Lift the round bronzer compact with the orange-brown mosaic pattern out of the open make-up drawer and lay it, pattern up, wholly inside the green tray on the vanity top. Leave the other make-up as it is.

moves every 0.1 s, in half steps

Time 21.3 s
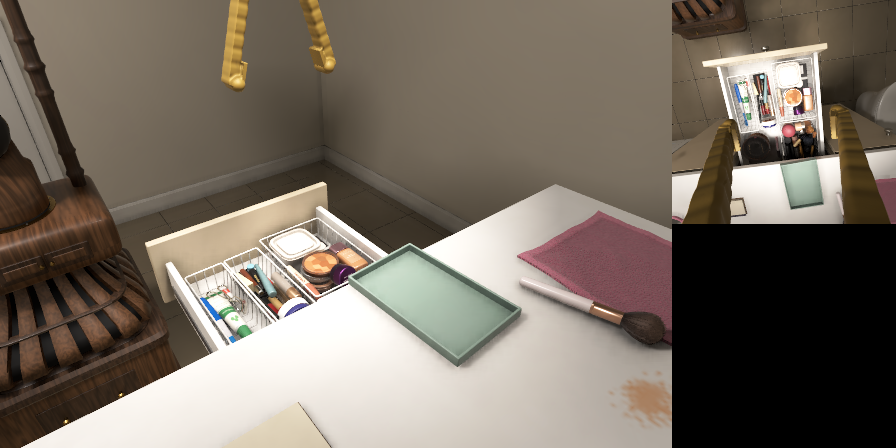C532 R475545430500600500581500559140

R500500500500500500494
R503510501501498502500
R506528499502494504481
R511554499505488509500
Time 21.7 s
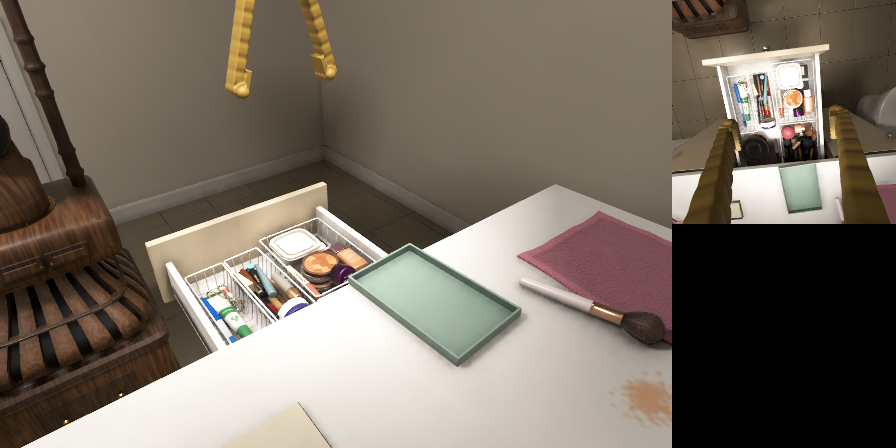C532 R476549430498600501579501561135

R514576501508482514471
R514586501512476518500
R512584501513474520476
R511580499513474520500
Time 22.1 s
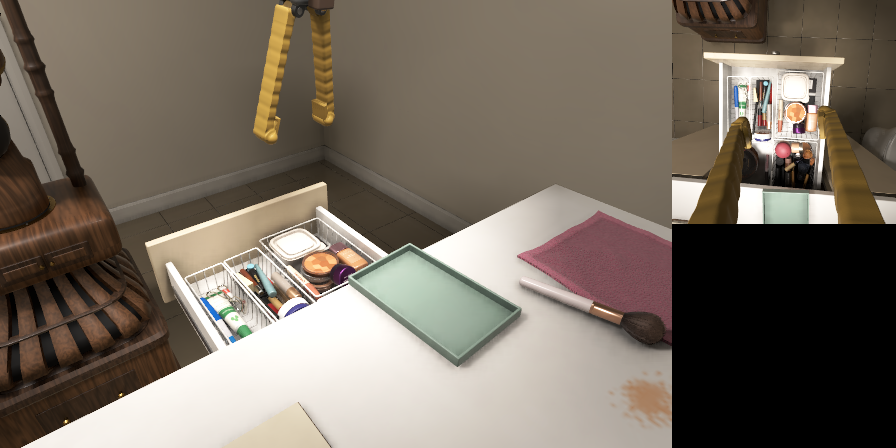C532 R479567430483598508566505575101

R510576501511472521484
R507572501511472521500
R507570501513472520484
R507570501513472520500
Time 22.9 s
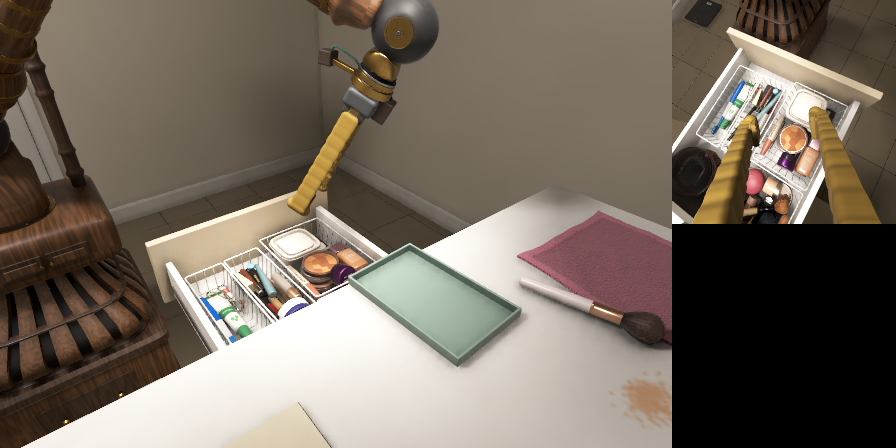C532 R482599430450586511527504596079

R504584500513474520500
R504588498510474519500
R503588501509478516500
R502572499506484511500
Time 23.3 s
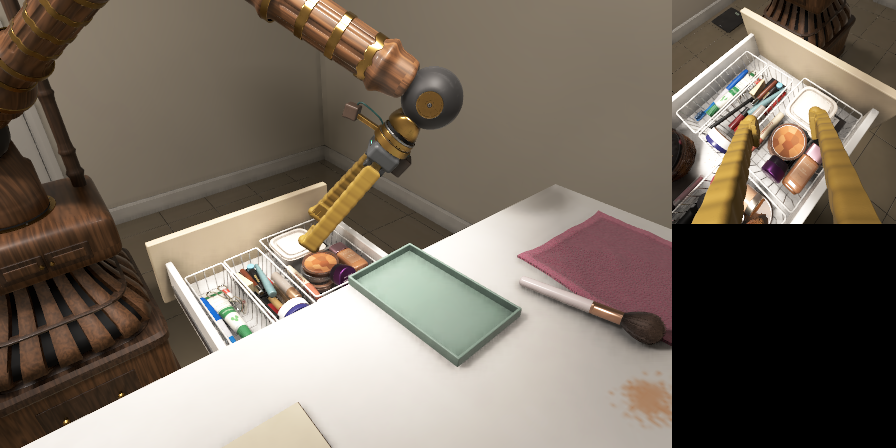C532 R483618430437577508510498599079

R500548500503492505500
R500526500
R500510500
hold
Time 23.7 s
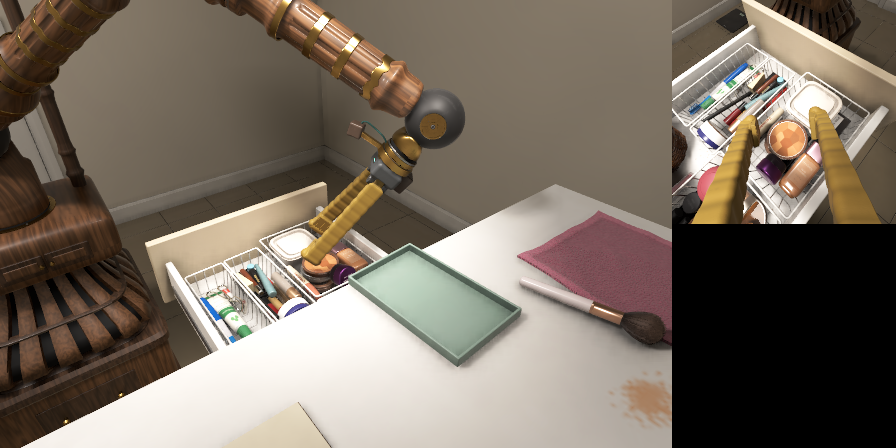C532 R483623430436577507508497600079

hold
hold
hold
R500512500
R499526498
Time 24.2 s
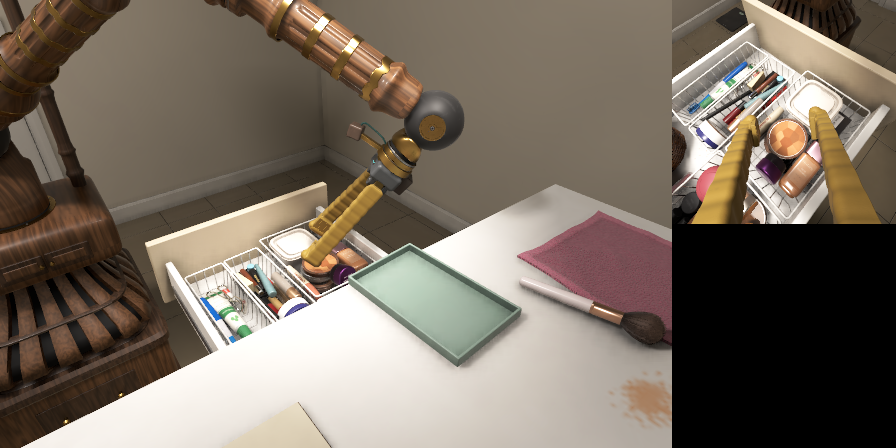C532 R483625430436577507508497600079

R499534498
R502536499
R500530500
R500520500
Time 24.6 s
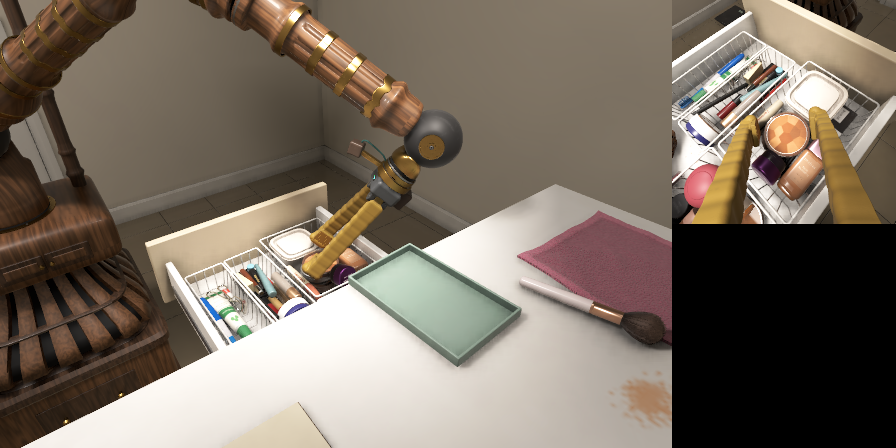C532 R483632430436576507508497600079

R500512500
R500512500
hold
R498506501500500500490
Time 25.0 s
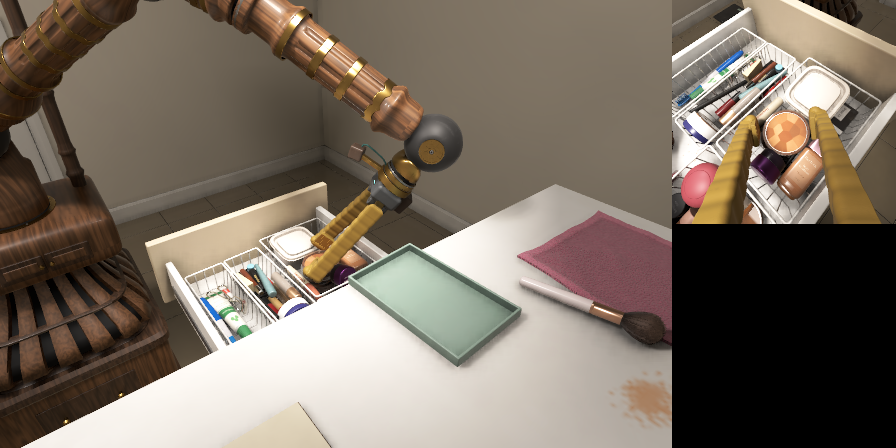C532 R483633429436577508508497600079

hold
hold
hold
hold
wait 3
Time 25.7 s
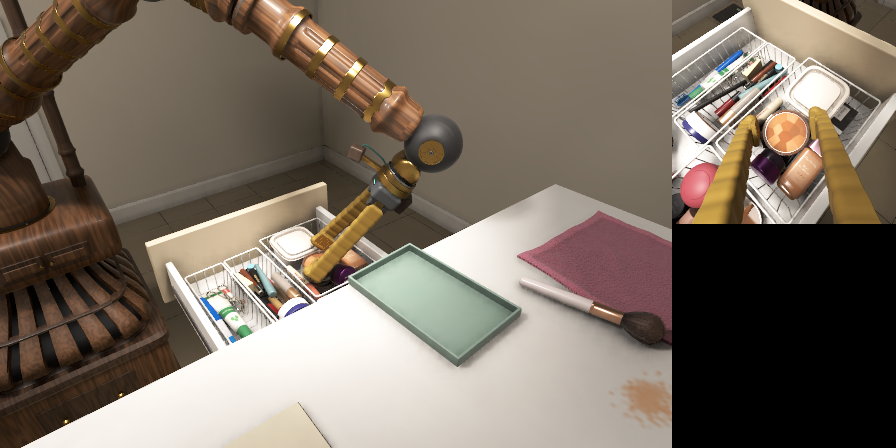C532 R483634430436577508508496600078

hold
hold
hold
R497504499498498501493
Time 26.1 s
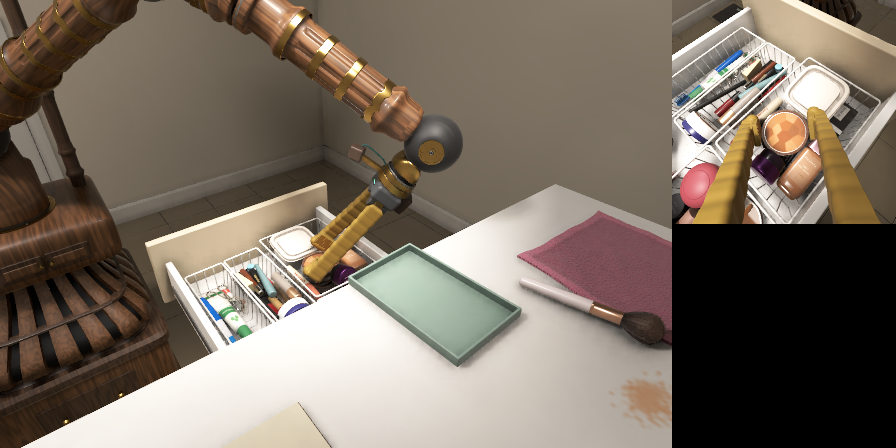C532 R483634430436577508508497600074

R497504499498498501504
hold
hold
hold
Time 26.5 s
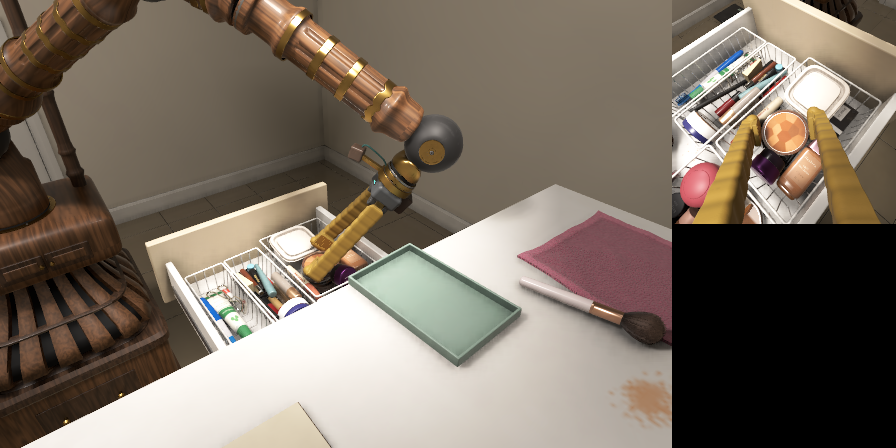C532 R483634430436577508508497600074

hold
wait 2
R496494500
R495482498
R495470498
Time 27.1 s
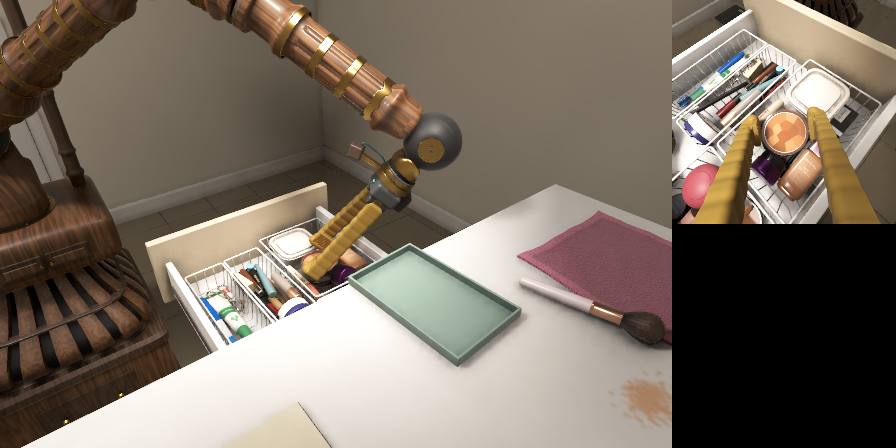C532 R482632429436576507508497600074

R496460497
R496446497
R499438498
R500448500
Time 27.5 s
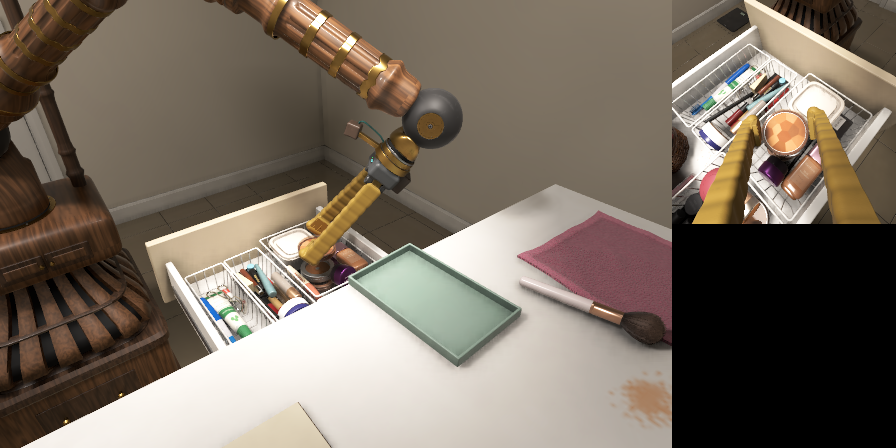C532 R482621429436577507508497600074

R498464501
R498482501
hold
hold
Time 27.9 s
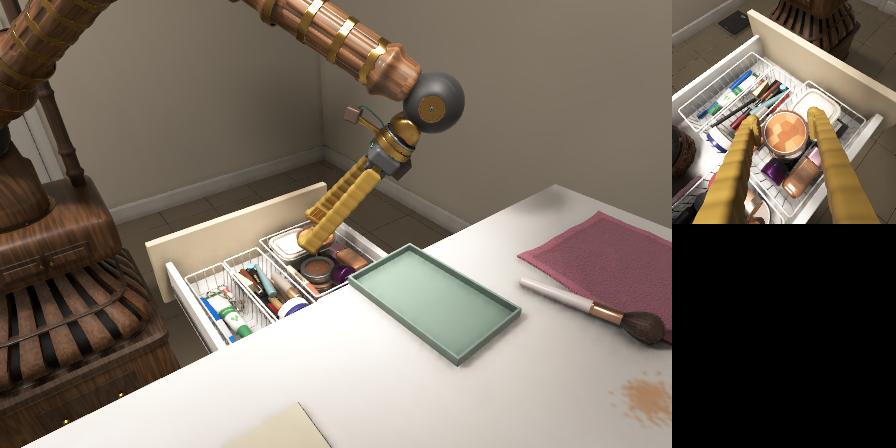C532 R482617429436577507508497600074

hold
R501478497
R503456494500496500500
R510430485500488500500
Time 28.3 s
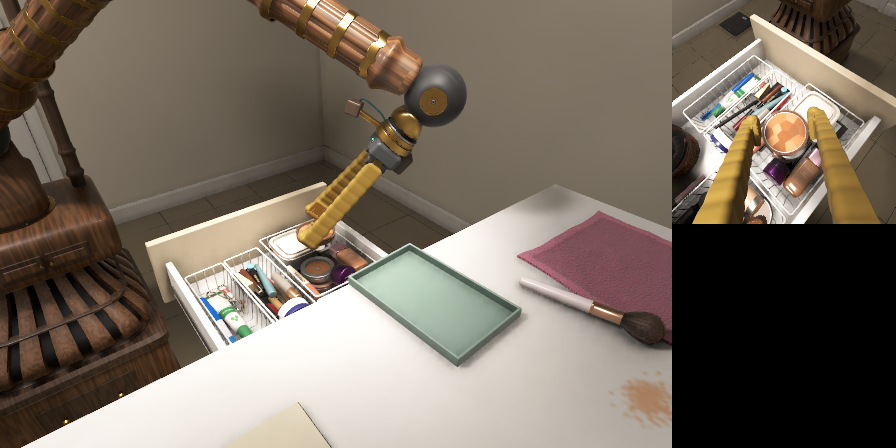C532 R482612428436577506507497600074

R516412475500478500500
R525404462500470500500
R534410450498466501500
R542426439498462501500
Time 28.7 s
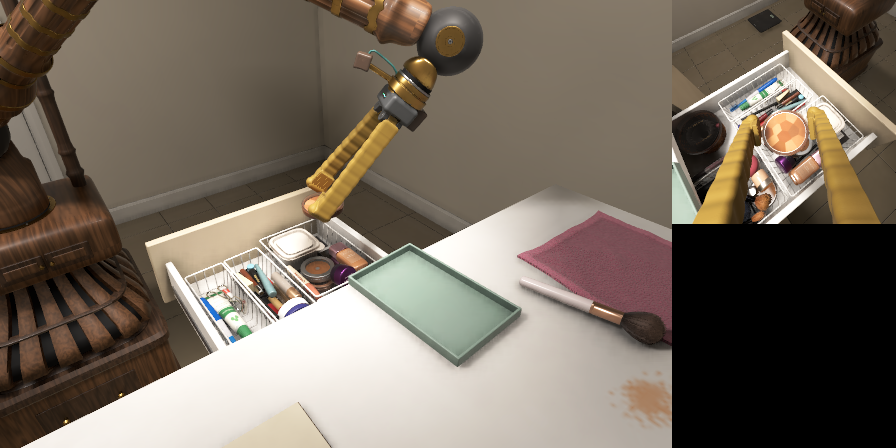C532 R487593421437577494487497599074

R547442431498460501500
R551458427498460501500
R552470424496460502500
R553480421496460502500
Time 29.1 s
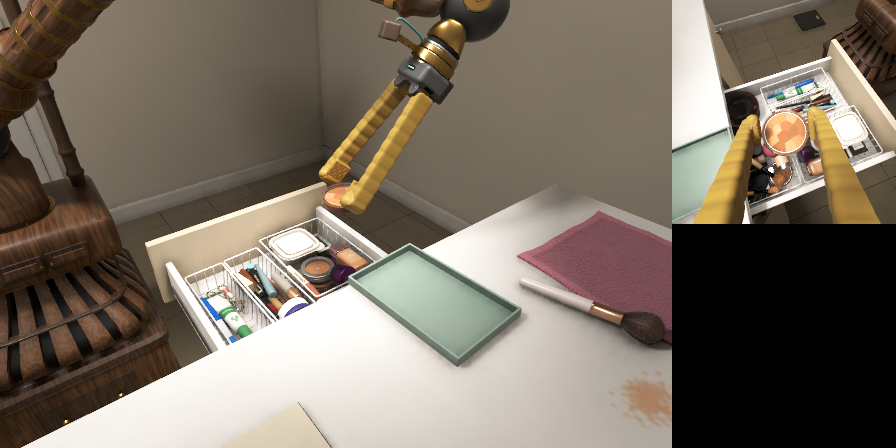C532 R498582405441577476459497591074

R557488420498460501500
R559498416497460499500
R560504413497460499500
R563514409497460499500
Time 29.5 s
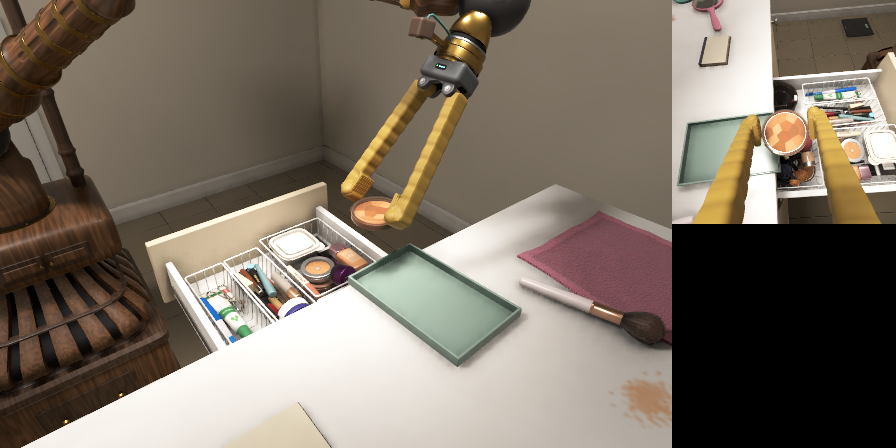C532 R511581387450577461435496576074

R564520409497462499500
R561530415497468499500
R553534426497474499500
R540534447497484499500
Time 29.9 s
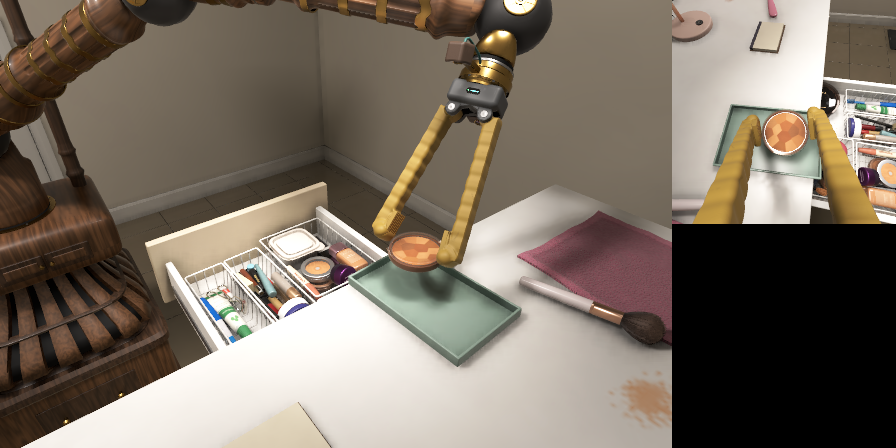C532 R523586370460577450419496559074

R523526467
R509516484
R504504495499498498500
hold
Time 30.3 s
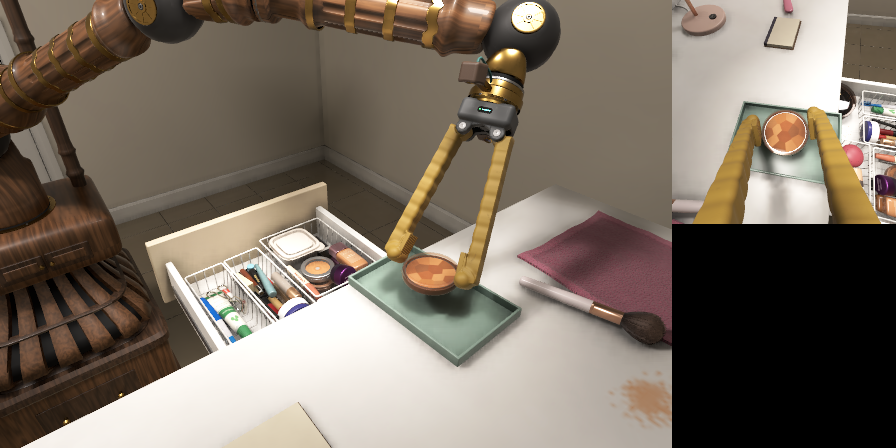C532 R526590365462576448418497557074

R500500500
R500504500
R500516500
R502530499
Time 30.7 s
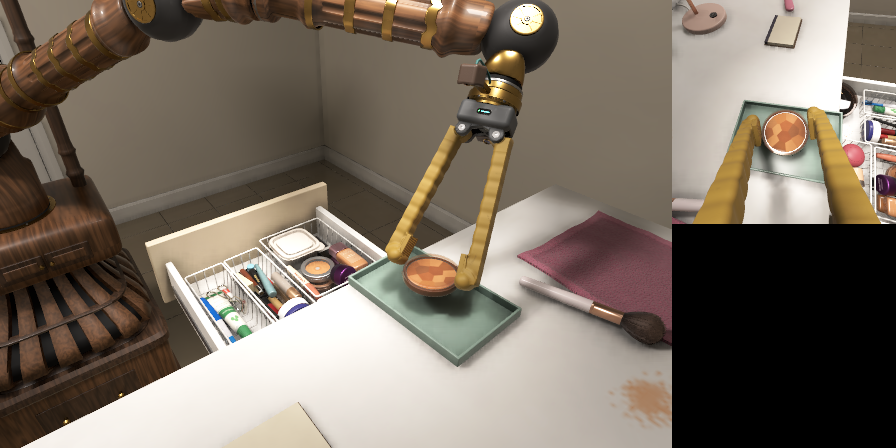C532 R527591365462577448417497556074

R502536499
R500532500
R500524500
R500516500
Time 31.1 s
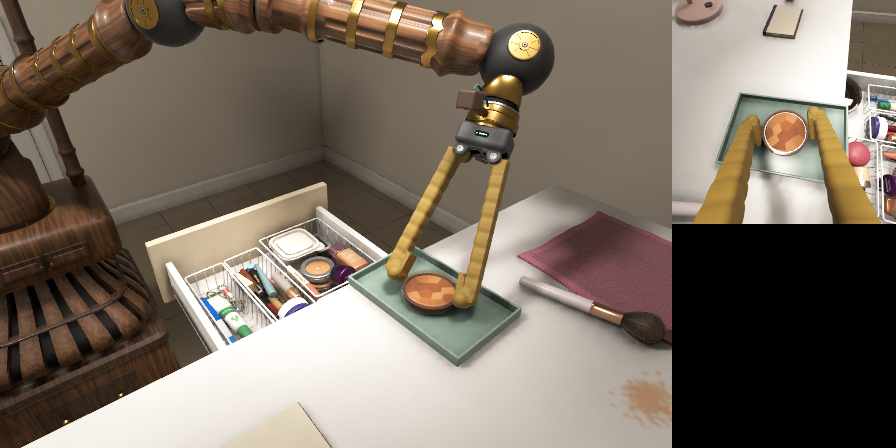C532 R527598365462576448417497556074

hold
hold
R500502500499500498513
hold
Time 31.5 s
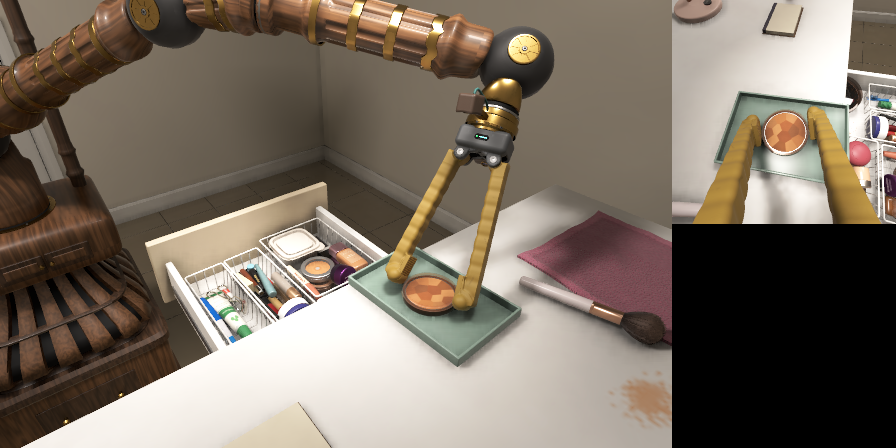C532 R527599365462576448417497556074

hold
hold
hold
hold
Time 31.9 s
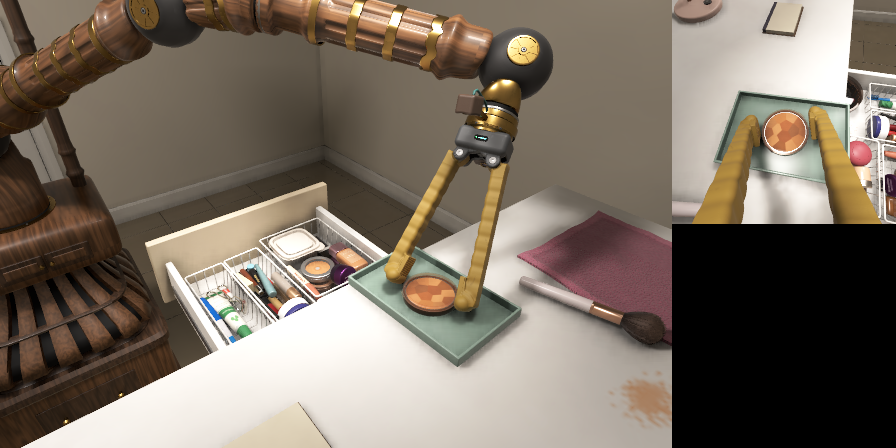C532 R527599365462576448417497556082

hold
hold
R500498500
R500488500
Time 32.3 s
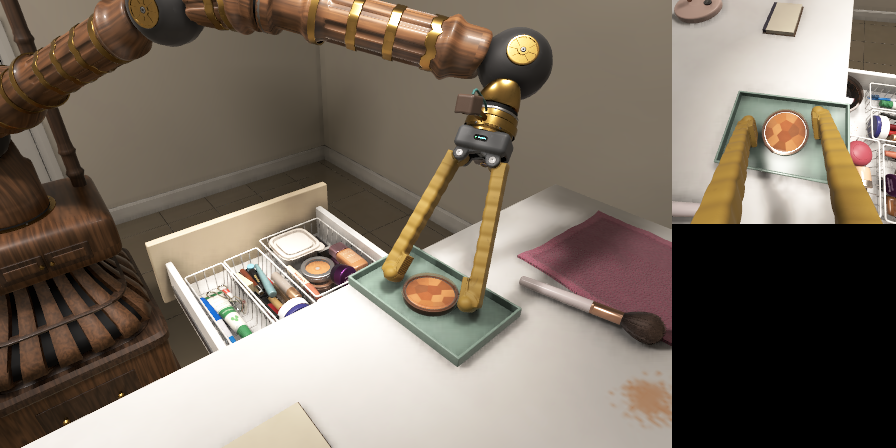C532 R527599365462576448417498556087

R498472501
R496454502
R493442504
R481430510
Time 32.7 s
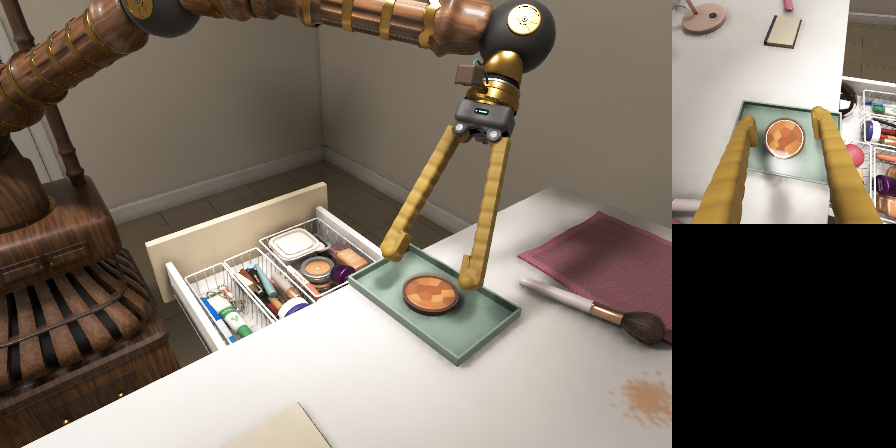C532 R526589366462576448417498556087

R468420517
R460428522
R456446524
R463464520
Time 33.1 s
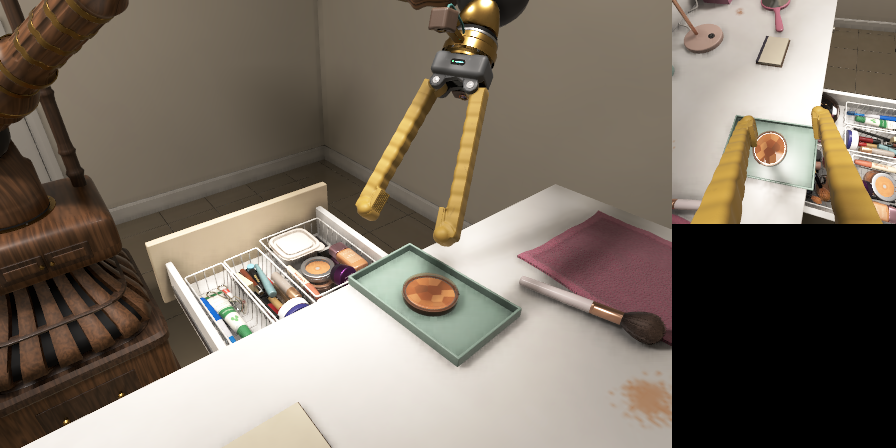C532 R517575370463576447417498556087

R474478512
R487490505
hold
hold
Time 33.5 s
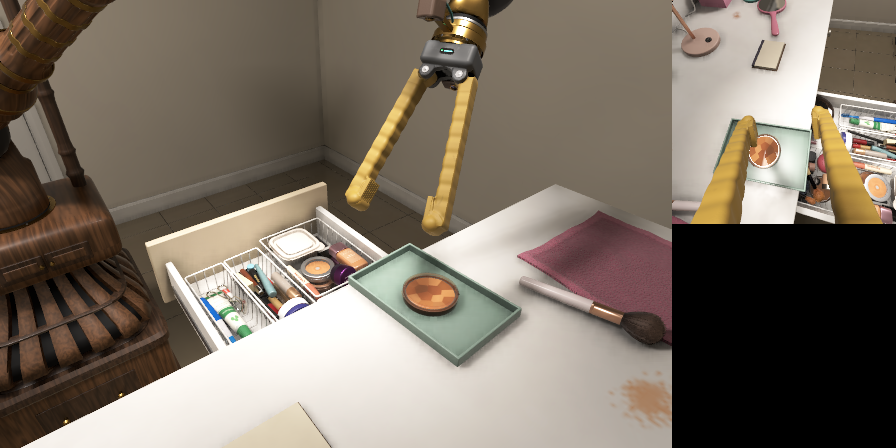C532 R515573371462576448417498556087

hold
hold
hold
hold
